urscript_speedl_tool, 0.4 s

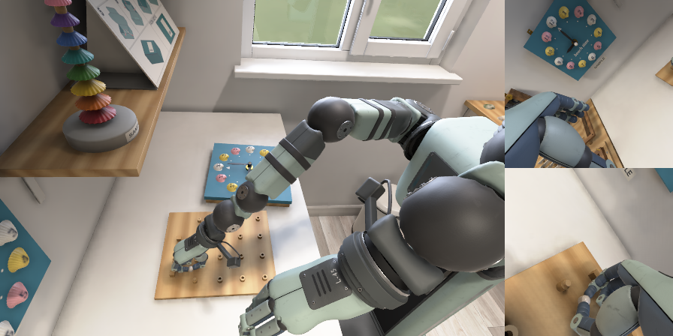R -112 663 343, -1 100 0, -97 -1 -23, 2, tips 15 28 89, 16 48 91, 5 36 59, -9 34 53. L 66 338 123, 0 100 0, 98 0 19, 81, tips 13 10 103, 18 -89 104, 3 -89 105, -11 -90 102. Base. Camera 672, 4 67 74, 100 -7 0

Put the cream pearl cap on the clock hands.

speedl(in_tool([-0.001, 0.000, -0.019, 0.00, 0.00, 0.00]), a=5) # right
rq_move(254) # right
set_thumb([0.000, 0.000, 0.000]) # right
set_index([0.001, -0.003, 0.001]) # right
set_middle([0.000, 0.000, -0.007]) # right
set_ring([0.000, 0.000, -0.004]) # right
speedl(in_tool([0.000, 0.000, 0.000, 0.00, 0.00, 0.00]), a=5) # left
rq_move(0) # left
set_thumb([0.000, 0.000, 0.000]) # left
set_index([0.000, 0.000, 0.000]) # left
set_middle([0.000, 0.000, 0.000]) # left
set_ring([0.000, 0.000, 0.000]) # left
set_base([0.000, 0.000, 0.000])
